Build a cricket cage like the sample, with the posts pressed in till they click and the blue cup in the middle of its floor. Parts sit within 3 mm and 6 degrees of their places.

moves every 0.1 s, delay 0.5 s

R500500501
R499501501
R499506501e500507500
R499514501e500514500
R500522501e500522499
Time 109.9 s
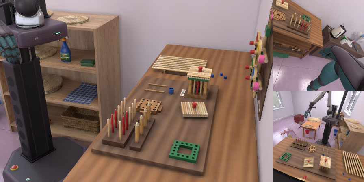C527 R380596516500600500576500435096t515488623i521606624m504606625r487607622l472604602e365484596

R500530500e499527497
R500533500e499530496
R499533500e499531497
R499531501e500530499
R500529501e500529500
R500529501e500529500
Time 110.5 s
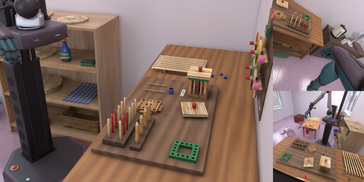C527 R379599516500600500576500435096t515488623i521606624m504606625r487607622l472604602e365488596

R500529501e500529500
R500528501e500529500
R500527501e500529501
R500527501e500529501
R500528500e500529500
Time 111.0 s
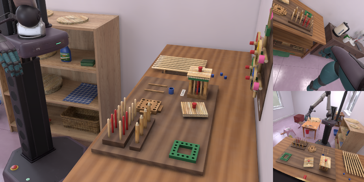C527 R379611516500600500576500435096t515488623i521606624m504606625r487607622l472604602e364499594

R499528500e500529500
R499527500e501529501
R499522501e501528505
R500515501e501520505
hold
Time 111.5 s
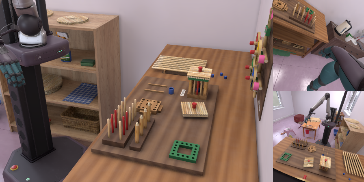C527 R380622516500600500576500435096t515488623i521606624m504606625r487607622l472604602e364510595

hold
hold
hold
B501499500
B506495500
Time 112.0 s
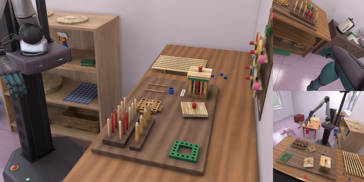C527 R380632516500600500576500435096t515488623i521606624m504606625r487607622l472604602e365521595

B516489500
B528481500
B538473500
B546468500
B551464500
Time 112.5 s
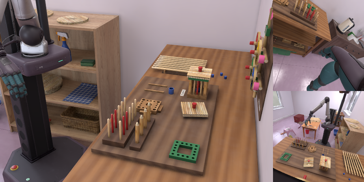C527 R380633516500600500576500435096t515488623i521606624m504606625r487607622l472604602e365522596

B553463500
B553463501
B550465501
B545468500
B538473500
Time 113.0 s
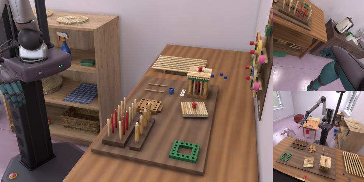C527 R385633495500600500576500435096t515488623i521606624m504606625r487607622l472604602e369522578

B528480500
B517488500
hold
hold
hold
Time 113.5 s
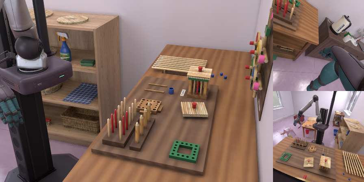C527 R393633464500600500576500435096t515488623i521606624m504606625r487607622l472604602e377522546

hold
hold
hold
hold
hold
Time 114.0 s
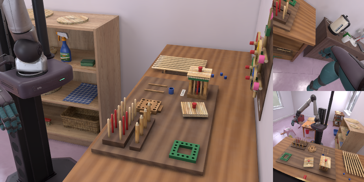C527 R394633457500600500576500435096t515488623i521606624m504606625r487607622l472604602e380522537

Rm500498500
Ri498500500m500481499r500489501l500498501
Ri496500500m500456485r500458494l502476507
Ri495500500m502446462r502437467l506446496
Rm502461457r503451448l507440468
Ri498500500m502484470l505463455
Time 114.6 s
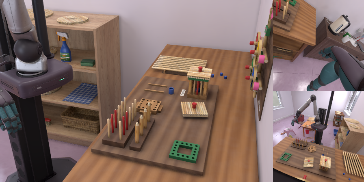C527 R395633457500600500576500435096t515488623i521606624m504606625r487607622l472604602e380522536

Rl501490466
Rm500499494
Rt500501500i500499500m500500496r500501495l500501494
R502490502500499500500t500512501i500489501m500500497
R506475505500498500500t500515501i500487501
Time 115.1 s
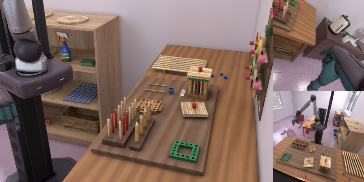C527 R395633457500600500576500435073t515488623i516604624m505548590r489542589l477548596e380522536

R517463513500497500500t500514501i500485501
R531458522500495500500t500513500i500486500
R544464532500495500500t500513500i500487500
R553473538500494500500t500513500i500488500
R559484542500494500500t500504500i500496500
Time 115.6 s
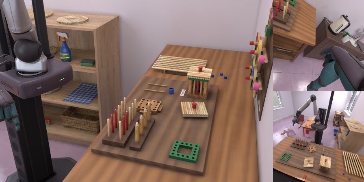C527 R395633457500600500576500435066t515492624i515601625m506544575r490540567l478539560e380522537

R561491543500494500500t501515498i501485498m500500498r500500498l500501498
R562496544500494500500t500502500i500498500m501500500r499500500l500501500
R562498544500494500500i500499500m500500501r500500501
R562499544500494499500t499497501i499505501m500500501r500500501
R562500543500494499500
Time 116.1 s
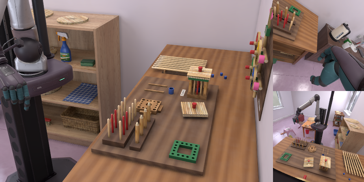C527 R406619465500600500580500439031t515514624i515578625m506544574r490540566l479539560e382519552

R562500544500494499500
R562500543500494500500
R563499544500494499500
R563499544500494499500
R563499544500494499500
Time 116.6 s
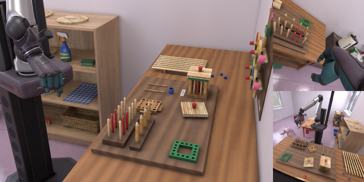C527 R430617481499600500584501446024t515519624i516573625m506544574r490540566l478540560e381519564

R562500544500494499500
R562500544500494499500
R563499544501495499500
R563499544501495499500
R563499544501495499500
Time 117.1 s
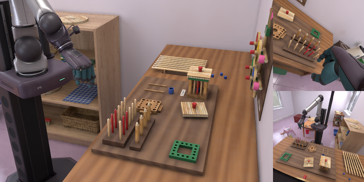C527 R455617498499600500588500453024t515520625i515574626m506544574r490540566l478540560e380519565

R563500544500494499500
R562501543500494499500
R556503540500495499500
R548506534500496499500
R533506524
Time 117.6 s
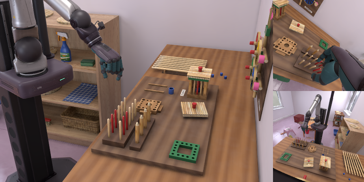C527 R479617514499600500592501460024t515520625i515574626m506544574r490540566l478540560e385519555

R519504514
hold
hold
R499499500500499500500
hold
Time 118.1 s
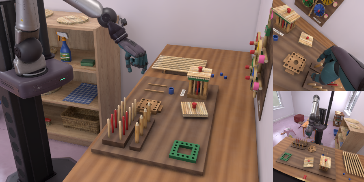C527 R502618530500600500594500467024t515520625i515574626m506544574r490540566l478540560e399521547

hold
hold
R500500502500501500500
R509507511500503500500
R519515523500506499500e526507507
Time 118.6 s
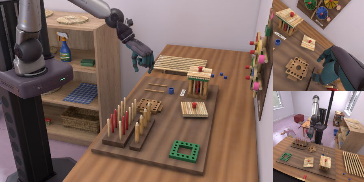C527 R507619533500600500595500468024t515520625i515574626m506544574r490540566l478540560e404522546

R531524537500508499500
R539529546499510499500
R543532551499512499500
R545533552499512499500
R545534553499513499500
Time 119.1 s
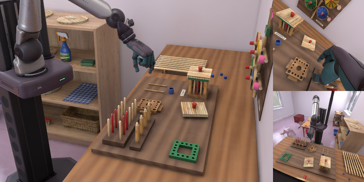C527 R509620535500600500594500467024t515520625i515574626m506544574r490540566l478540560e405523546

R545535552499512499500
R544538552499512499500
R541540549499512498500
R533541539500511498500e543542530
R523538528500508499500
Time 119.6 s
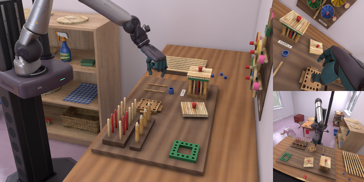C527 R524632552500600500589500454024t515520625i515574626m506544574r490540566l478540560e423529553

R512527516500505499500
R505515508
hold
hold
hold
